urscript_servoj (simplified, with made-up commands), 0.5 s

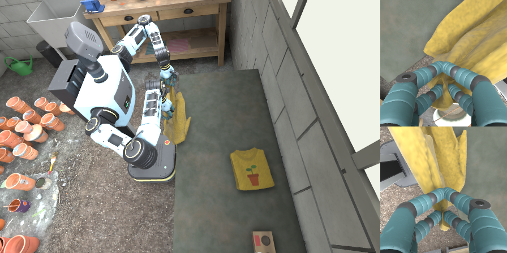R joints 107 38 -91 130 104 -89 108, 322 -78 1006, 3 0 -100, 96 -28 3, 0, tips 18 -4 131, 19 5 133, -19 6 129, -19 -10 131. L joints 99 71 -96 144 92 -89 126, 311 205 949, 2 0 -100, -59 -81 -1, 0, tips 19 3 130, 19 -5 132, -19 -6 130, -19 12 131. Torso joints 670. Base. Camera 535 -618 1805, -10 50 -86, 99 0 -11
right: servoj([1.8659, 0.6664, -1.5899, 2.2669, 1.8228, -1.5481, 1.8808])
right: rq_move(255)
right: set_thumb([0.018, -0.004, 0.131])
right: set_index([0.019, 0.005, 0.133])
right: set_middle([-0.019, 0.006, 0.129])
right: set_ring([-0.019, -0.010, 0.131])
left: servoj([1.7192, 1.2393, -1.6681, 2.5092, 1.6092, -1.5502, 2.2036])
left: rq_move(255)
left: set_thumb([0.019, 0.003, 0.130])
left: set_index([0.019, -0.005, 0.132])
left: set_middle([-0.019, -0.006, 0.130])
left: set_ring([-0.019, 0.012, 0.131])
set_torso([0.670])
set_base([0.000, 0.000, 0.0000])

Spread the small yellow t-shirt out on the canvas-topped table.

right: servoj([1.8066, 0.6585, -1.6797, 2.2599, 1.7300, -1.4836, 1.8693])
right: set_thumb([0.018, 0.025, 0.110])
right: set_index([0.019, -0.038, 0.094])
right: set_middle([-0.019, -0.030, 0.099])
right: set_ring([-0.019, 0.030, 0.100])
left: servoj([1.6286, 1.2168, -1.7342, 2.4707, 1.4926, -1.4832, 2.1896])
left: set_thumb([0.019, -0.024, 0.110])
left: set_index([0.019, 0.037, 0.095])
left: set_middle([-0.019, 0.032, 0.099])
left: set_ring([-0.019, -0.028, 0.101])
set_base([0.000, 0.000, -0.0001])
